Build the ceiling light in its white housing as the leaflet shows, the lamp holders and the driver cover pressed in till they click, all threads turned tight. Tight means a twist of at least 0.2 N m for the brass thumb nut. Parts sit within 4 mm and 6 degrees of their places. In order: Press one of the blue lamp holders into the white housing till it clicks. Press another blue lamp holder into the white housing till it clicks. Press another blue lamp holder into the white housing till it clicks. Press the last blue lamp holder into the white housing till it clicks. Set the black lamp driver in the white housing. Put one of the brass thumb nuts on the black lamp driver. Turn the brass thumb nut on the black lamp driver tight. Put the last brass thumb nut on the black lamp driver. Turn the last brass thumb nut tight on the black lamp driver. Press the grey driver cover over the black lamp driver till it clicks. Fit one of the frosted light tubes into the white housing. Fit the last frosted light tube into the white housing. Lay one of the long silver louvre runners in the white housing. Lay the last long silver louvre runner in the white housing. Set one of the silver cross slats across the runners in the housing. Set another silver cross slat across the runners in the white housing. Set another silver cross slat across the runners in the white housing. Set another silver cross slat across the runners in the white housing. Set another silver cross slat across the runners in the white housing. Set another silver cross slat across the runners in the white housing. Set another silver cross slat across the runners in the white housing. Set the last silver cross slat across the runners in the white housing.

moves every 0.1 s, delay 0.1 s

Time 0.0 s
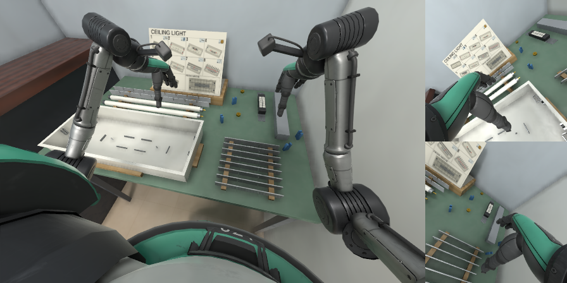C553 R551568340500600501525499597096t515488623i521606624m504606625r487607622l472604602e570584266 L459572354500600501474501403096t515512623i521394624m504394625r487393622l472396602e410581285 E515550

hold
B501503504
B503509514
B505519528
R496500502 B508528541
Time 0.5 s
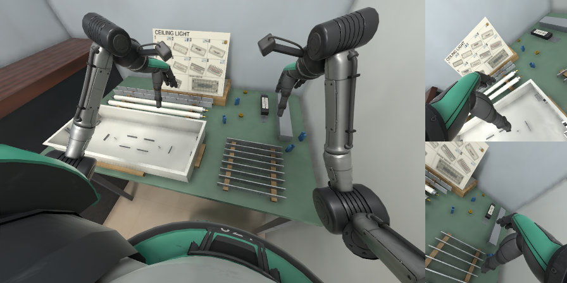C553 R551568340499600501525499597096t515488623i521606624m504606625r487607622l472604602e568584267 L459571354499600501474501403096t515512623i521394624m504394625r487393622l472396602e408581286 E515550

B510537553
B511543564
B511549571
B512551576
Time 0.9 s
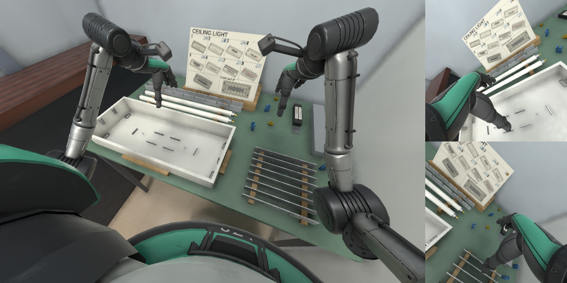C553 R551568340500600501525500597096t515488623i521606624m504606625r487607622l472604602e570584266 L459572354500600500474500403096t515512623i521394624m504394625r487393622l472396602e410581284 E515550

B512553577
B512552576
B512549572
B511543565
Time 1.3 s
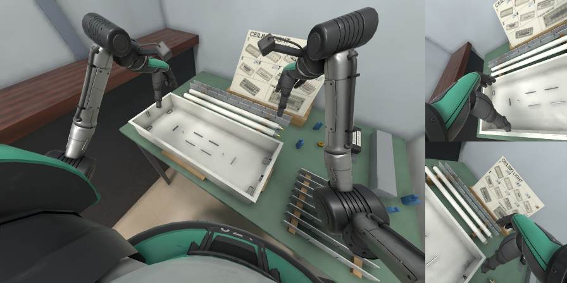C553 R551568340500600500525500597096t515488623i521606624m504606625r487607622l472604602e571584266 L459572354500600500474500403096t515512623i521394624m504394625r487393622l472396602e411581284 E515550

B510537555
B508529543
B506520530
L503498498 B503510515
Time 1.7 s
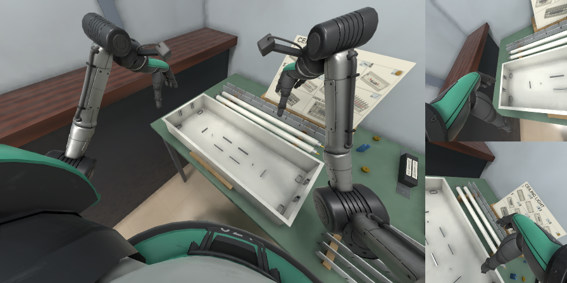C553 R551568340501600500525500597096t515488623i521606624m504606625r487607622l472604602e571584266 L460572354501600500474500403096t515512623i521394624m504394625r487393622l472396602e411581284 E515550

hold
hold
hold
hold
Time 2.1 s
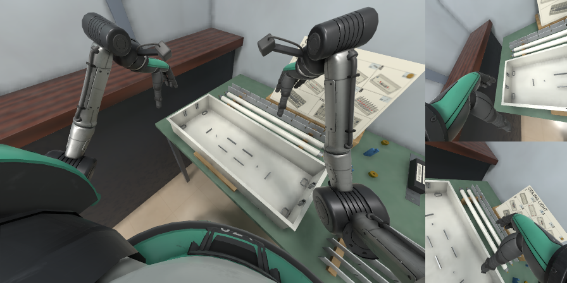C553 R551568340500600501526499597096t515488623i521606624m504606625r487607622l472604602e569584267 L459572354500600501474501403096t515512623i521394624m504394625r487393622l472396602e409581285 E515550

hold
E496500
E476501
E448502
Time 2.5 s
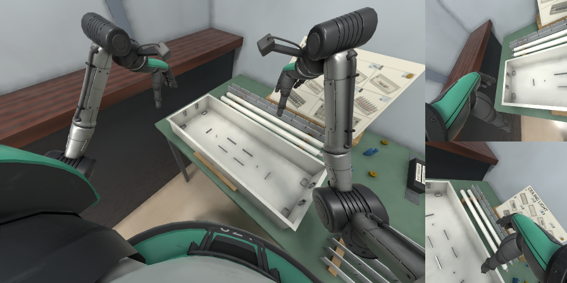C553 R549568341500600501523499597096t515488623i521606624m504606625r487607622l472604602e570584268 L457572353500600500477501403096t515512623i521394624m504394625r487393622l472396602e409581283 E514550

E423503
E417503
E434503
hold
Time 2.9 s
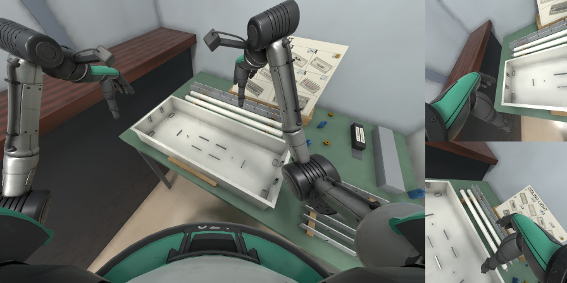C554 R512568351500600501492499600096t515488623i521606624m504606625r487607622l472604602e554584287 L421572334500600501507501400096t515512623i521394624m504394625r487393622l472396602e397580252 E496551

hold
hold
hold
hold
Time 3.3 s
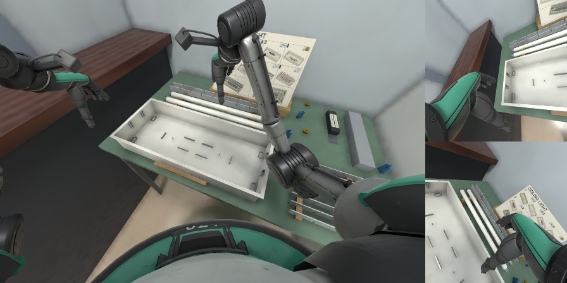C554 R505568351500600501486499599096t515488623i521606624m504606625r487607622l472604602e551583290 L415572329500600500513501401096t515512623i521394624m504394625r487393622l472396602e396580246 E493551

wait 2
Rm500498500
Ri498500500m500481499r500489501l500498501
Ri496500500m500456485r500458494l502476507
Ri495500500m502445462r502437467l506446496
Rm502459456r503450448l507439468
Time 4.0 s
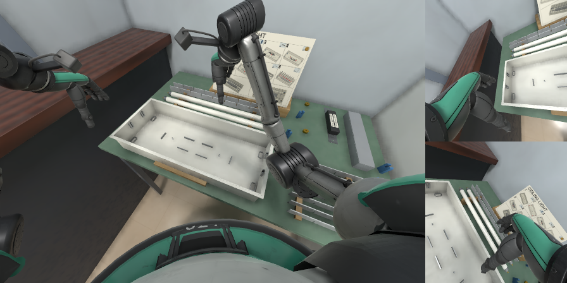C554 R505568351500600501487499599080t515488623i517606624m504561609r488562613l474576609e551583290 L415572329500600500513501401096t515512623i521394624m504394625r487393622l472396602e396580246 E493551

Ri498500500m502483469l505462455
Rl501489465
Rm500499494l500500486
Ri500499500m500500496r500500495l500501494
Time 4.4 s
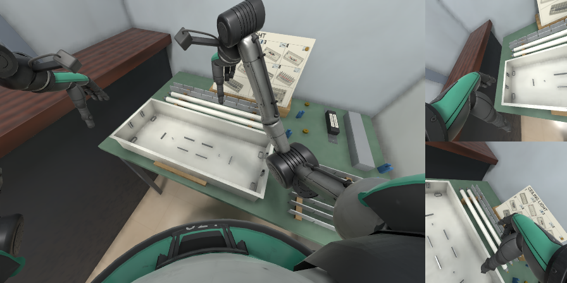C554 R505568351500600501487499599072t515488623i515605624m506544577r490540571l478538563e551583290 L415572329500600501513501401096t515512623i521394624m504394625r487393622l472396602e396580246 E493551

R504501502t500506501i500494501e507500500
R510503506501499502500t500511501i500489501e518500501
R520506513503498504500t500512501i500486501e534500500
R531511519503497505500t500513500i500486500e541503494
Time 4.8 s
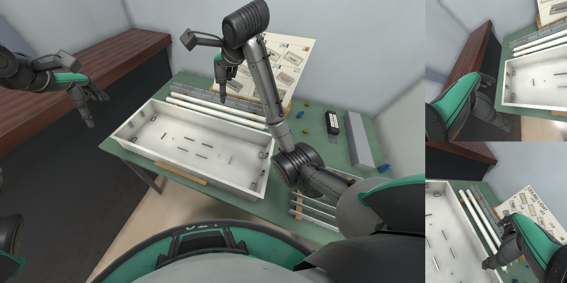C554 R509569354498600502485497599056t515498624i516594625m506544575r490540566l478539560e558583291 L415572329500600500513500401096t515512623i521394624m504394625r487393622l472396602e396580246 E493551

R540514520503496506500t500513500i500487500
R546516518501497506500t500513500i500487500
R548518515499498505500t500513500i500495500
R549519512498499504500i500495500
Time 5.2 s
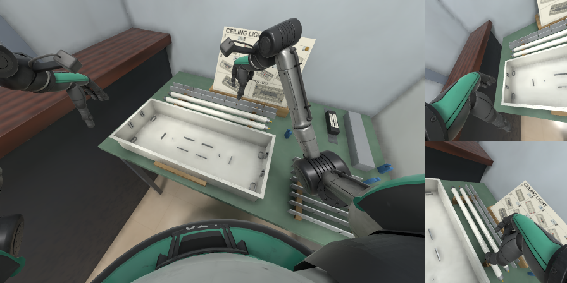C554 R526576362490599504481494598032t515514624i516578625m506544575r490540566l479539560e571586285 L415572329500600501513501401096t515512623i521394624m504394625r487393622l472396602e396580246 E493551

R549521508497500504500t500502500i500496500
R550522505497500503500t500502500
R550524503497500503500t500504500i500495500m500500499l500500499
R549524502497501503500t501518497i501483497m500500497r500500498l501501498
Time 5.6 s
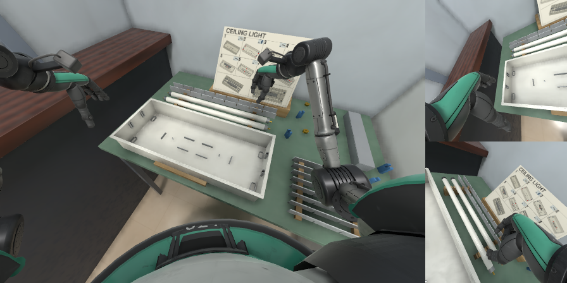C554 R547585365485599499481498598025t515519624i516574625m506544574r490540566l478539560e581589277 L415572329500600501513501401096t515512623i521394624m504394625r487393622l472396602e396580246 E493551

R548525501497501504500t500503500i500497500m501500500r500501500l501500500
R548525500497501504500t499496500i499505500m500500501l500500501
R547527498498501504500t499491501i499510501r500500501
R547528496499502503500
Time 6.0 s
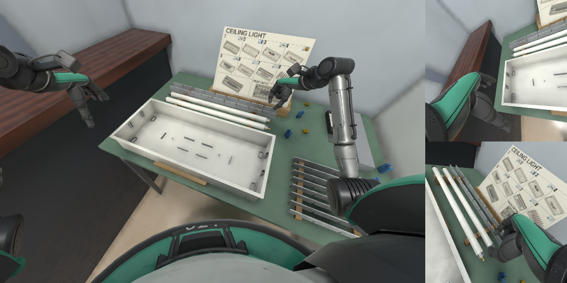C554 R567596365479598496482500598023t515521624i515573625m506544574r490540566l479539560e588590270 L415572329500600501513501401096t515512623i521394624m504394625r487393622l472396602e396580246 E493551

R546529494499502504500
R545529493499503504500
R543530492500503504500
R541530492500503503500
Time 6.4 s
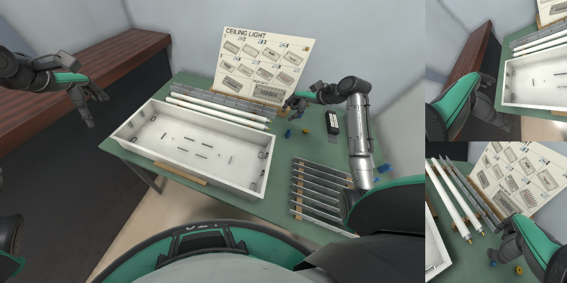C554 R585608362473596496485500599025t515519624i515574625m506544574r490540566l478539560e592591263 L415572329500600501513501401096t515512623i521394624m504394625r487393622l472396602e396580246 E493551

R533529492500503502500
R521528494500502502500
R509523496
R501515498
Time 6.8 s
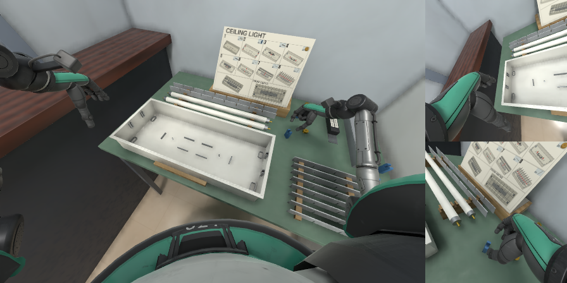C554 R595619360469595496488500599025t515519624i515574625m506544574r490540566l478539560e592592259 L415572329500600501513501401096t515512623i521394624m504394625r487393622l472396602e396580246 E493551

R498508499
hold
hold
R500500500
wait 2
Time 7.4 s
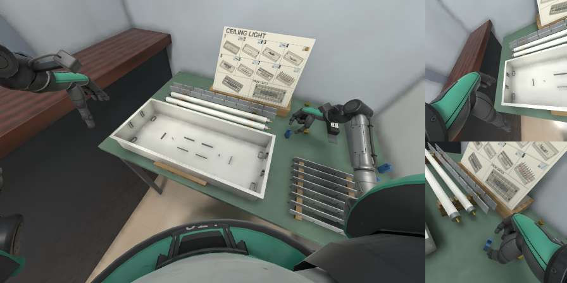C554 R595622360470595496488500599025t515519624i515574625m506544574r490540566l478539560e592592259 L415572329500600501513501401096t515512623i521394624m504394625r487393622l472396602e396580246 E493551

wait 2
R500502499500501500500e495503500
R499505499500502500500e494505498
R498510499500503500500
R497513498500504500500
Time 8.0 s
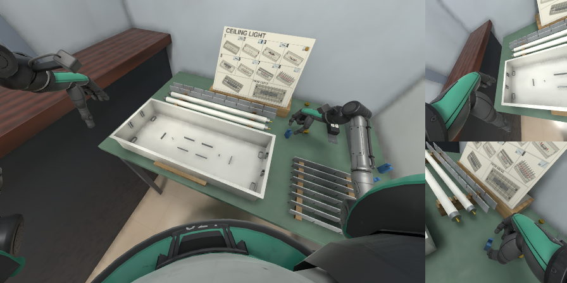C554 R594624360470595497490500600025t515519624i515574625m506544574r490540566l478539560e590593258 L415571329500600500513500401096t515512623i521394624m504394625r487393622l472396602e396580246 E493551

R497513498
R497512499500502500500
R498509499
R498505500500501500500
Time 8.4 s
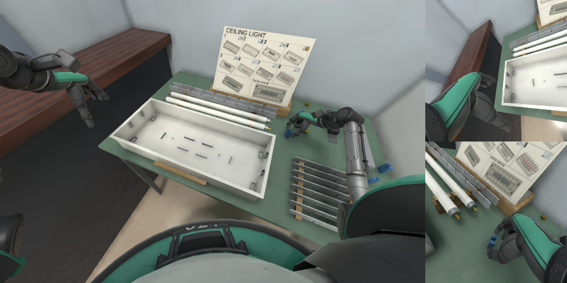C554 R593629359469595498494500600025t515519624i515574625m506544574r490540566l478539560e588595256 L415571329500600501513501401096t515512623i521394624m504394625r487393622l472396602e396580246 E493551

hold
R500500500
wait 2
Rt501506500i500496500
Rt500511500i500490500
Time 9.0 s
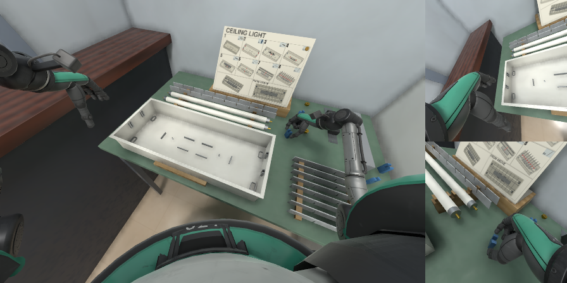C554 R593629359469595498494500600025t515519624i515574625m506544574r490540566l478539560e588595256 L415571329500600501513501401096t515512623i521394624m504394625r487393622l472396602e396580246 E493551

Rt500512500i500489500
Rt500509500i500490500
Rt501510497i501490497m500500499r500500499l501500499
Rt503525490i504475490m500500497r500500497l501500497
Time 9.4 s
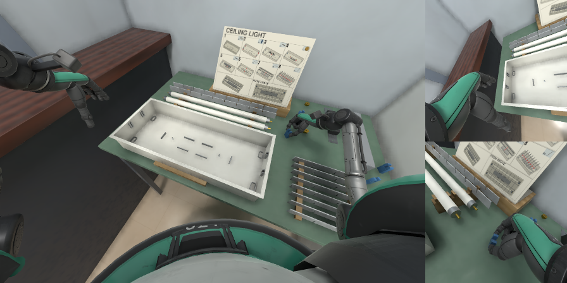C554 R593629359469595498494500600011t515529625i515566626m506544574r490540566l478539560e588595256 L415571329500600501513501401096t515512623i521394624m504394625r487393622l472396602e396580246 E493551

Rt505539480i507463480
Rt505539480i508463480m500500497r500500497l501500497
R500497500t505541479i508461478m500500497r500500497l501500497
R500493500i508460478m500500497r500500497
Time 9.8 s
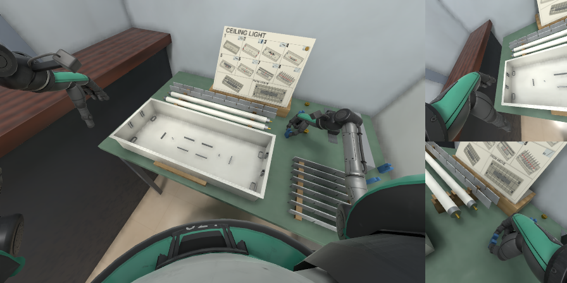C554 R593629359469595498494500600008t515531624i515565625m506544571r490540563l479539556e588595256 L415571329500600500513501401096t515512623i521394624m504394625r487393622l472396602e396580246 E493551

R499485500500499500500m500500497r500500497l500500498
R497476499500497500500t505540479m500500497r500500497l500500498
R492467498500493500500
R485461496500486500500m500500497r499501498l500501498
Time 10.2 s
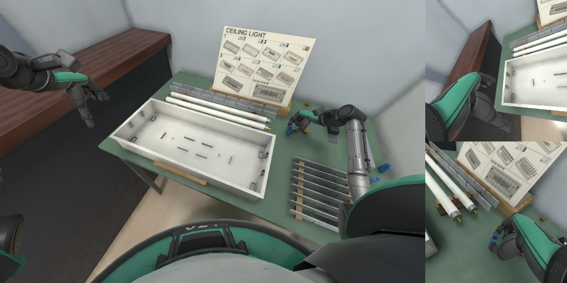C554 R592622359469595497491500600008t515531624i515565625m506544567r491540559l479539553e590594257 L415571329500600500513501401096t515512623i521394624m504394625r487393622l472396602e396580246 E493551

R478459493499480499500
R474459492498475499500
R470465489498472500500m500501498r500501499l500501499
R467474487498469500500
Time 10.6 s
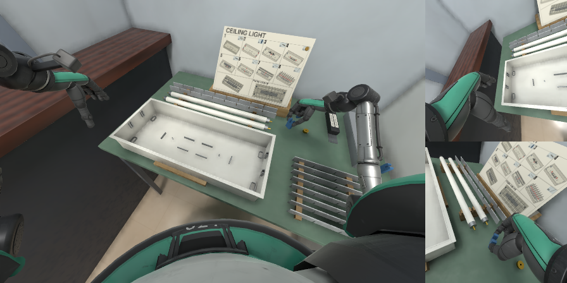C554 R583605355473596488462502593008t515531624i515565625m506544564r490540558l479540552e595588264 L415571329500600501513501401096t515512623i521394624m504394625r487393622l472396602e396580246 E493551

R465484484498466500500
R464490481498464500500r500501499l500501499e503489516
R465494478499463500500e511484511
R465497475499463500500e517480509
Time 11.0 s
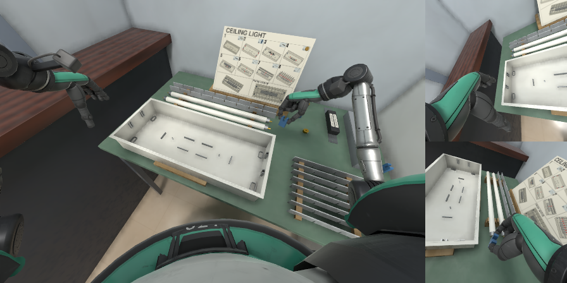C554 R569599348484596475423504564009t515531624i515565625m506545563r490541557l478542551e597583270 L415571329500600500513500401096t515512623i521394624m504394625r487393622l472396602e396580246 E493551

R467498472499463501500t505539480r500502499e517478508
R468499470499464502500e514479509
R470499468499464502500e512480509
R471501466499464502500e510481510
